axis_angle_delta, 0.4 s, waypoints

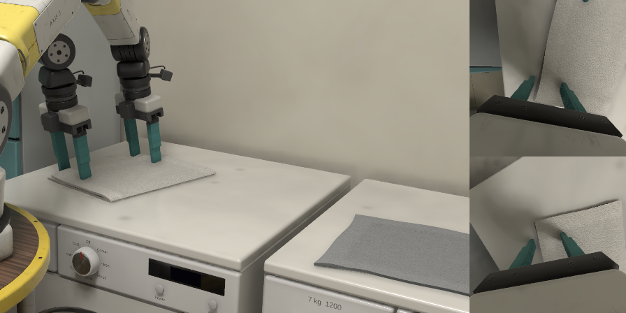R 767 3 21, 18 -5 -98, -24 -97 0, 62. L 573 51 21, 18 -5 -98, -24 -97 0, 62. Camera -547 -885 458, 86 43 -27, 46 -89 5

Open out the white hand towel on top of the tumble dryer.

right position: -0.6 1.0 -0.1; rotation: 0.38 -0.73 0.56 0.9; gripper: 6.2
left position: -0.6 0.7 -0.1; rotation: 0.51 0.43 0.74 0.8; gripper: 6.2
